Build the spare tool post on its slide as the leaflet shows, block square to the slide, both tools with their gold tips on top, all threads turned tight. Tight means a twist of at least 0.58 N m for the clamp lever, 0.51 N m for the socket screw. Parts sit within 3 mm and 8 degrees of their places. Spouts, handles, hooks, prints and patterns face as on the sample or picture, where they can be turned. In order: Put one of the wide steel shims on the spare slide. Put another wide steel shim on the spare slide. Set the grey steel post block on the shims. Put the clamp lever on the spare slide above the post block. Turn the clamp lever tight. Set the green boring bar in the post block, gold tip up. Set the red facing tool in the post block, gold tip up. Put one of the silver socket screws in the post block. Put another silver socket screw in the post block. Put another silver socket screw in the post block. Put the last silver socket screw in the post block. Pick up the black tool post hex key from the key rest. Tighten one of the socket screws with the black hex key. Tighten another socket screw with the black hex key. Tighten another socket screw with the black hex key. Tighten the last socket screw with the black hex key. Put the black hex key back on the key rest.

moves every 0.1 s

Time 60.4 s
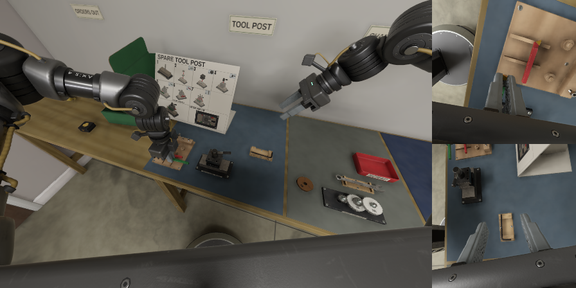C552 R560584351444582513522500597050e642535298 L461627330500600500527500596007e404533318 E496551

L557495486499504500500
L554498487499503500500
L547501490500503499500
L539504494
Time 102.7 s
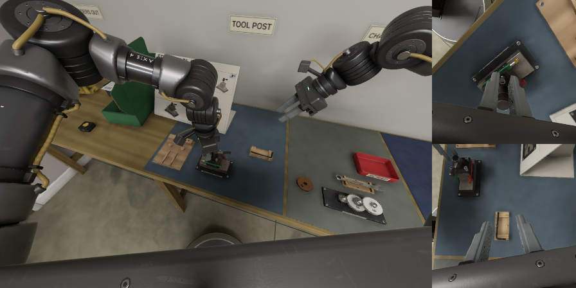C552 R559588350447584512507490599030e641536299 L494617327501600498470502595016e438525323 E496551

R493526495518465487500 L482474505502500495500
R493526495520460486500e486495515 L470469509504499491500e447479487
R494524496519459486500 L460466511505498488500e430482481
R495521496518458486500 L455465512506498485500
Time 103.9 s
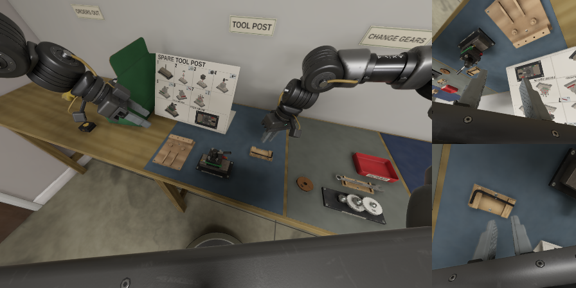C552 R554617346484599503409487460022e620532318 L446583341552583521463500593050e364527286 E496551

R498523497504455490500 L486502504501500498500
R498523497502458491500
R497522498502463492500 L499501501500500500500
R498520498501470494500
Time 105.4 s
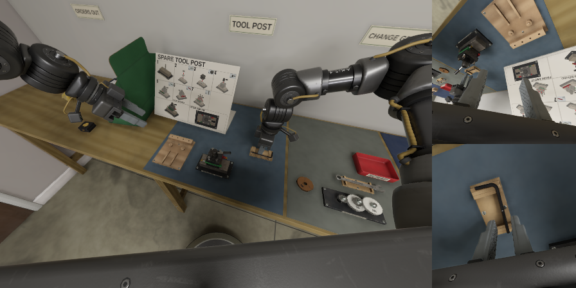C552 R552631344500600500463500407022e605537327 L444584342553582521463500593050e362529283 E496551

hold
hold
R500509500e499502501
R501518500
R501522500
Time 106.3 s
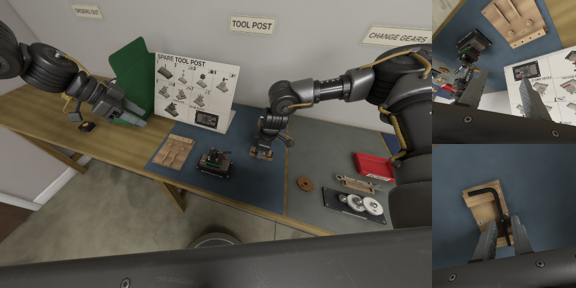C552 R553639344500600500462500407022e604542329 L444583342553582521463500593050e362529283 E496551

R500500500500499500478
hold
R500500500
hold
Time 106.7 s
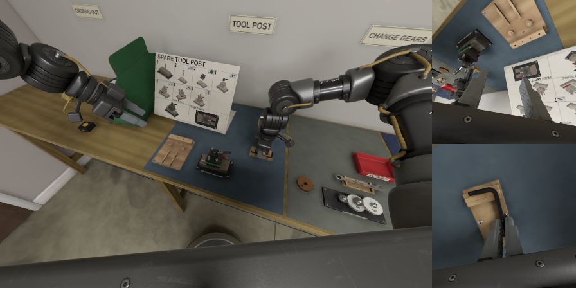C552 R553639344500600500463500407005e604542329 L444583342553582521463500593050e362529283 E496551

hold
hold
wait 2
R500490500
R500481500499502501500
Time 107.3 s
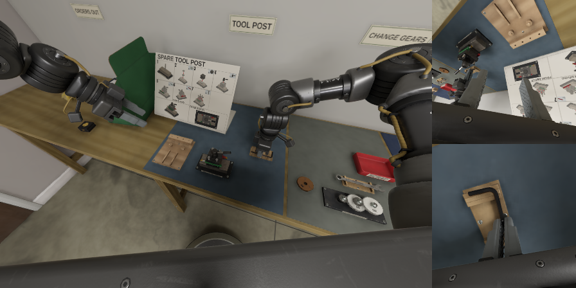C552 R553638344500600500463500407004e604541328 L444583342553582521463500593050e362529283 E496551

R497476499496510504500
R495476497492519506500 L502499499500500500472
R490475497486529509500 L512499498502503501500
R485475497481536510500 L524498496504506503500e511490512
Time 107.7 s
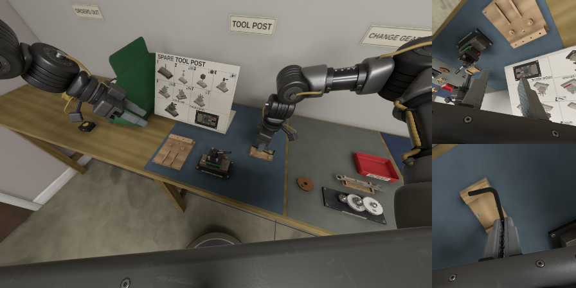C552 R550628344491599490442487420004e609537326 L446583342553582521465499593037e363528284 E496551

R482477497477540509500 L539498493508512505500e521484520
R481480496475540507500 L551497491511517508500
R481482496473538504500 L557497489514523510500
R480482496471537502500 L560496490515527511500
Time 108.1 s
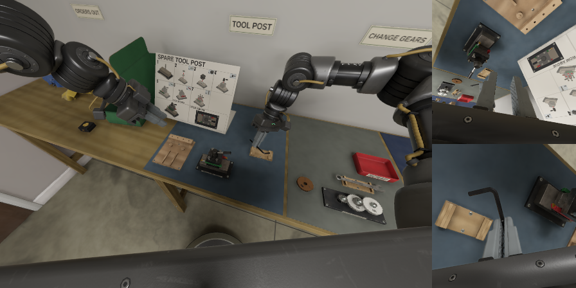C552 R542619342469590468412460473004e611541325 L465582338549584522488482598022e375521295 E496551

R478484495468536500500 L561498489516529512500
R477485495467534499500 L560498489516530513500e562473529
R477484495465531497500 L558499490515529512500e564474523
R477484495464528495500e491519507 L556500491513527511500
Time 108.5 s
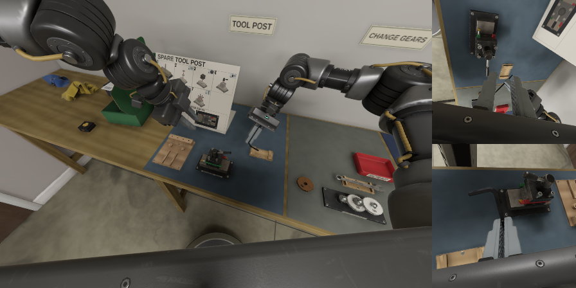C552 R533612340450570450414465537004e609550327 L490582334543588521534463587022e400510308 E496551

R476485495465524494500e490514506 L551502491511523509500
R477486494468519494500e491515504 L543503493509518507500
R480488493473515494500e495516503 L535504495506513505500
R484491494480511495500e497517500 L528505497504509503500
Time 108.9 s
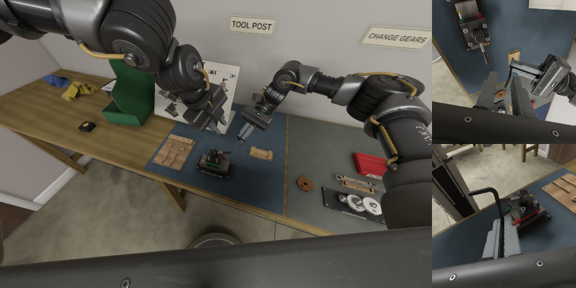C552 R524607338438549438428497570004e605556329 L509583331538590521560458568022e422506312 E496551

R488493495487506497500 L519505499503506502500
R492495495492503498500 L511505500
R496498497496502499500 L504504500500501500500
hold
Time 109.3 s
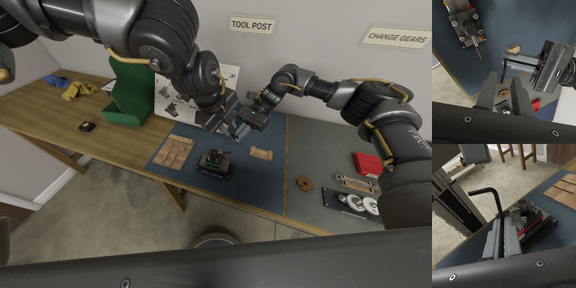C552 R520605336436543436433510574004e605560329 L514585331538590521565458564022e429506314 E496551

R500500500
hold
L500500500
L502506501
L505513503
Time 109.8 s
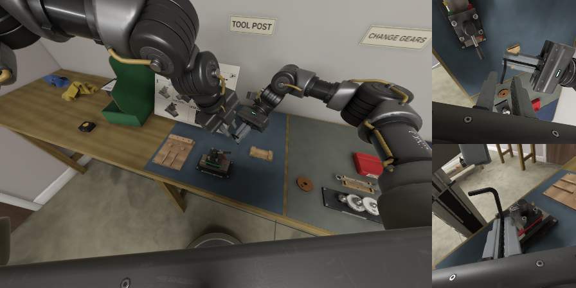C552 R520605336436542436433510574004e605560329 L515586331538590521565458564022e429507314 E496551

L507517504
L508518505
L507516504
L506514503
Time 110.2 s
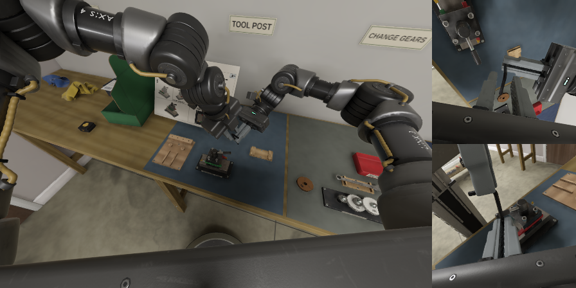C552 R520605336436542436433510574004e605560329 L518593333538590521565458564022e432512317 E496551

L504509502501500500500
hold
hold
L499499499500500500478
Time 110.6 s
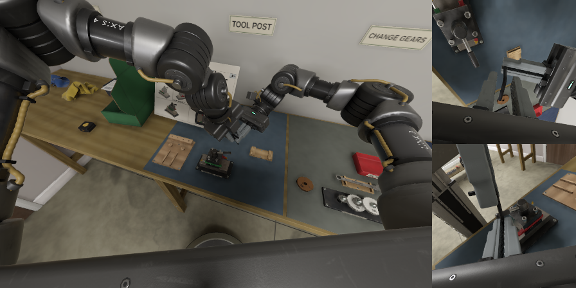C552 R520605336436542436433510574004e605560329 L519596333538590522565457563022e434514318 E496551

hold
hold
L500500500
hold
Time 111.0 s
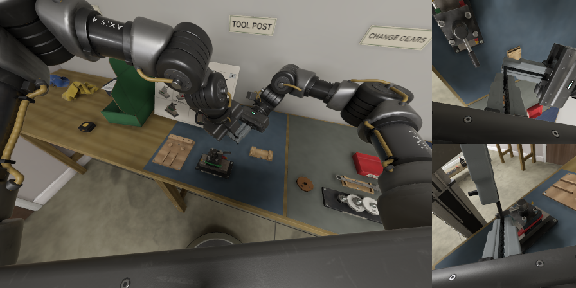C552 R520605336436542436433510574004e605560329 L519595333538590522565457563004e434514318 E496551

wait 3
R499499500500500500512
hold
hold
R500500499
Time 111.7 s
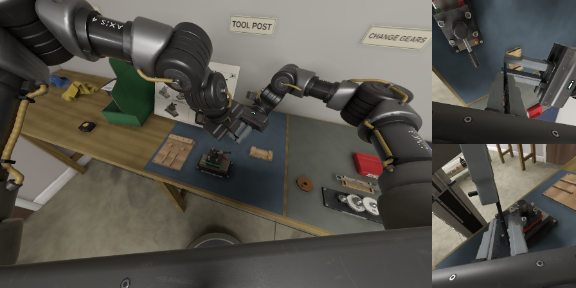C552 R520605336436542436433510574016e605560329 L519595333538590522565458563004e434514318 E496551

hold
hold
hold
hold
R504497504
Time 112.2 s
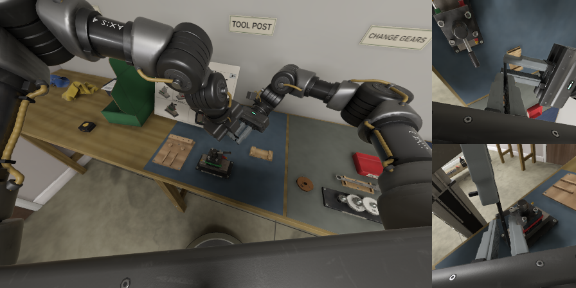C552 R520605336436542436433510574016e605560329 L519595333538590522565458563004e434514318 E496551

R508494509
R511492512
R513491512500501499534e501479501
R516486513502505496500
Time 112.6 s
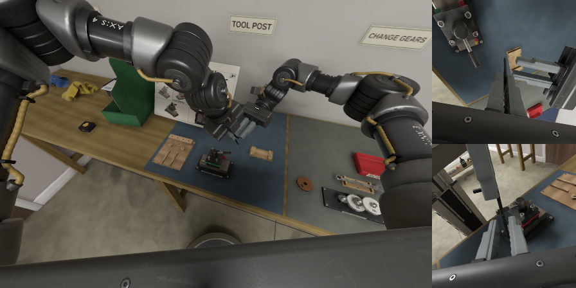C552 R524602340435543437434510574016e604554329 L519595333538590522565458563004e434514318 E496551

R520481514504511491500 L499499500499498499500
R526477514506518485500 L497498502494489499500
R531476513507524482500 L493497504489478500500
R534476512508529481500 L490497507483464501500e507496499
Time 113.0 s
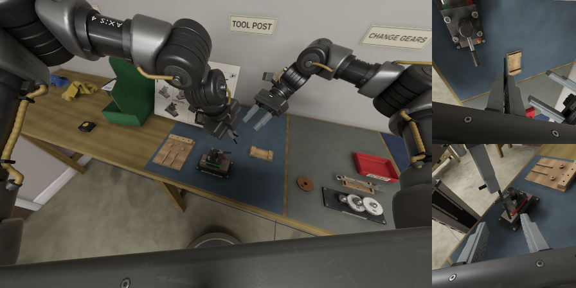C552 R535593346432559456456514588050e618548322 L517595334535591520553463576004e434514318 E496551

R535478510509531482500 L488497507479453501500e510497499
R536479508509531484500 L487496507478447502500e512499500
R537482506508530487500 L487497507480446503500e514502501
R536486504507526490500 L487498507483445505500e517502501
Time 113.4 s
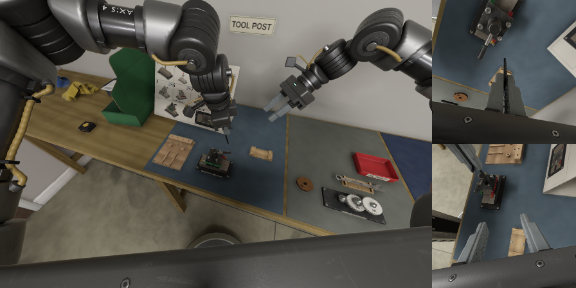C552 R550584350437578495502507600050e635543308 L512594338521597512487491599004e438514318 E496551

R532491502506520493500 L488499507485445506500e520495497
R522498501504513496500 L489499507488449506500e520489493
R513505501502507498500 L489499507491455506500e518489493
L490501506494464506500e515496497
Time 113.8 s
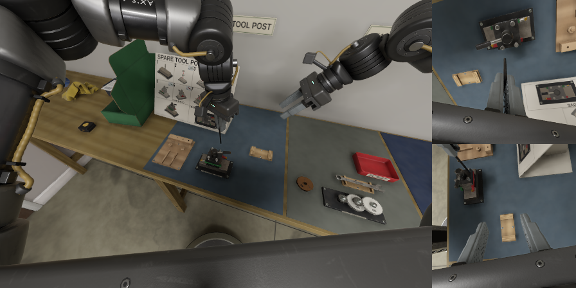C552 R560583351444582513523500597050e641542300 L507593340506600504424502565004e445511317 E496551

L492503505496472505500e512501500
R499500500500500500500 L495505503497481503500e508502500
L497504501498488502500e506500499
L499501500500494501500
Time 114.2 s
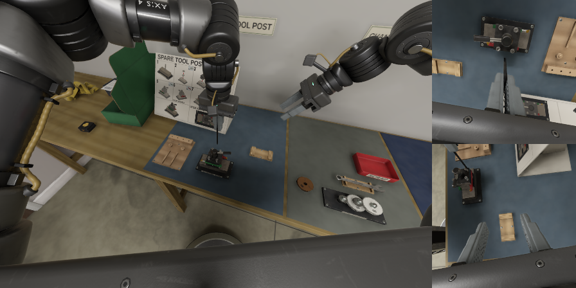C552 R560584350444582514524500597050e642543299 L505595342500600500408500539004e450511316 E496551

hold
R500500500 L500500500500500500500
L499500500
hold
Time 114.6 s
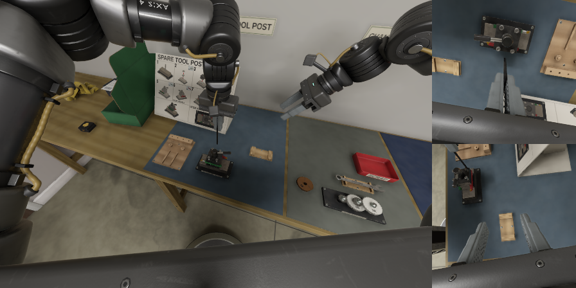C552 R560584351444582514524500597050e642543300 L505595342500600500407500537004e450511316 E496551

hold
hold
L495503497
L491507494
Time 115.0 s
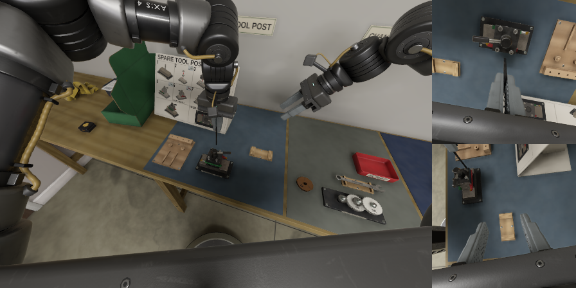C552 R560584351444582514524500597050e642543300 L504596341500600500407500537004e449511316 E496551

L488508493
L489507494
L493506497
L498505500
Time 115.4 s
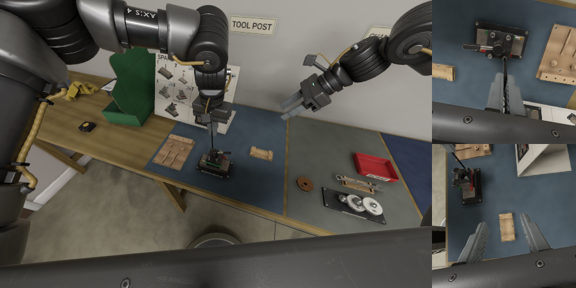C552 R560584351444582514524500597050e642543300 L500599339500600500407500537004e444513318 E496551

L501504501
L501503501500503500500
L501502499500521500500
L502501498500541500500e505491495
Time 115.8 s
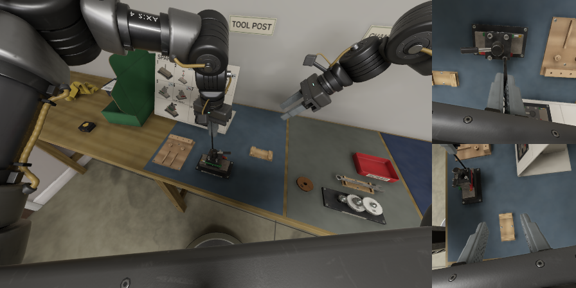C552 R560584351444582514524500597050e642543300 L501600339500600500417500555004e445514318 E496551

L502500497501551500500
L502500497500552500500
L502500496500553500500e506488493
L501500496500552500500e506487492
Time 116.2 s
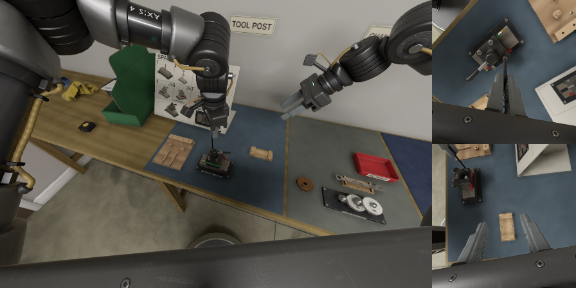C552 R560584351444582514524500597050e642543300 L502600338500600500478500597004e447509315 E496551

L500500496500547500500
L500501497500537500500
L499501498500522500500
hold
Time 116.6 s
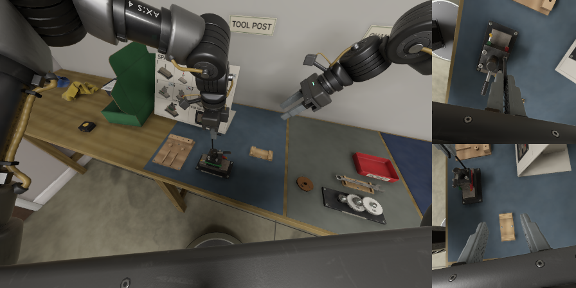C552 R560583351444582514524500597050e642543300 L501600337500600500522500598004e448505313 E496551

hold
hold
L499501498500523501500
L499501496500547500500e506489493
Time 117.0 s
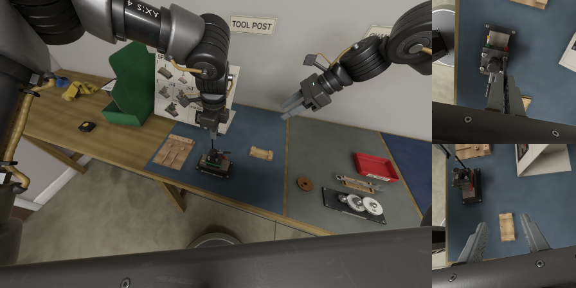C552 R560584351444582514524500597050e642543300 L501600337500600500543500591004e448505313 E496551

L498501496500558500500
L497501497500558500500
L496501497500558500500
L496501498500558500500e506488490
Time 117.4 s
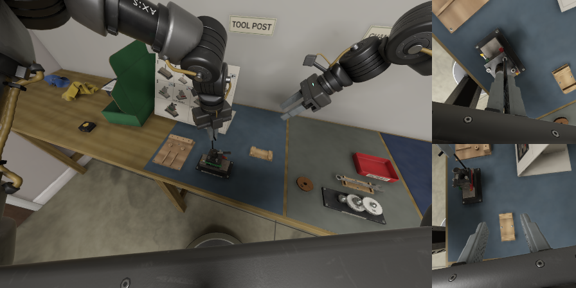C552 R560584351444582514524500597050e642543300 L500600336501600500596499529004e449500310 E496551

L496501499500559500500
L496501500500559501500e503495496
L496501501500558501500e501498498
L495501502499559500500e498500501
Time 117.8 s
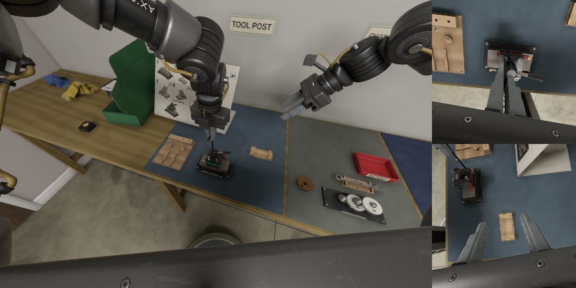C552 R560584351444582514524500597050e642542300 L498600336500600500585500448004e451497307 E496551

L496501503499559500500e498500500
L497501503500558500500e498502502
L498501503500558500500e499502502
L498501504500559500500e500502501
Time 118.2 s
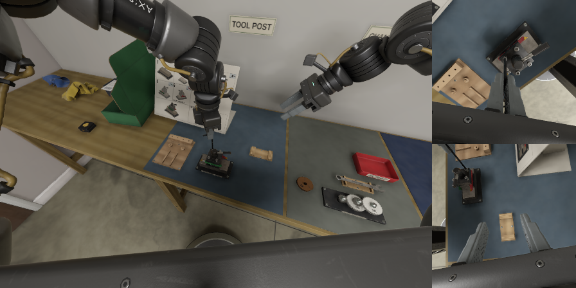C552 R560584351444582514524500597050e642543300 L497601337500600500517500402004e450497307 E496551

L499501504500559500500e500503502
L500501504500558500500e501503502
L501501504500558500500e502503502
L502501504500559500500e502504502
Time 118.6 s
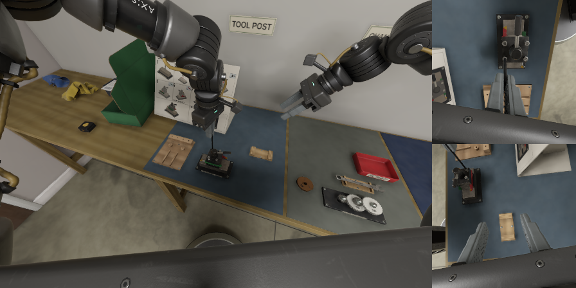C552 R560584351444582514524500597050e642542300 L498600339500600500438500422004e450498308 E496551

L503501503501558500500e504502501
L503501502501554500500
L502501501500536500500
hold
